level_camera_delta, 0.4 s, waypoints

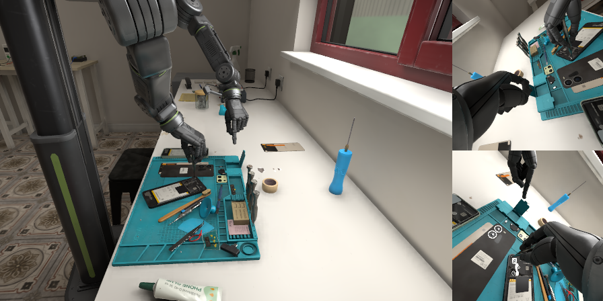R -88 355 642, -4 100 1, 100 4 7, 2, tips 11 32 105, 20 47 106, 5 46 105, -9 35 52, -18 34 47. L 26 338 781, -6 100 -1, -38 -1 92, 0, tips 28 -65 79, 24 -89 104, 5 -33 54, -8 -32 49, -18 -31 46. Base. Camera 1180, 1 45 89, 100 -2 0

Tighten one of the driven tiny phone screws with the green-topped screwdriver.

R500493500500495500498t500505499i499497499m500498499r500500500l500500500 L500500500500500500500t500500500i500497498m500500500r500500500l500500500 B500500500
